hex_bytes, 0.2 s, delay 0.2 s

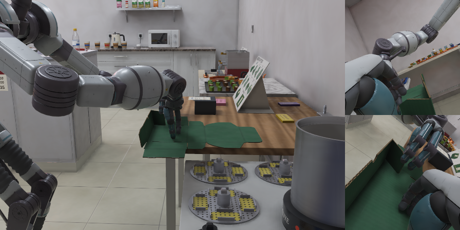R 2 419 1363, 6 100 1, 12 -1 99, 44, tips 21 26 152, 30 90 154, 6 90 154. L -45 375 1491, -15 74 -66, -4 66 75, 44, tips 20 -26 153, 30 -90 155, 6 -90 155. Base. Camera 492, 0 25 97, 100 1 0

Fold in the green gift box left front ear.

800800800800800800C4D80080080080080080080080080086A7D987180880B7E7A36800800800800800800800800800800800800
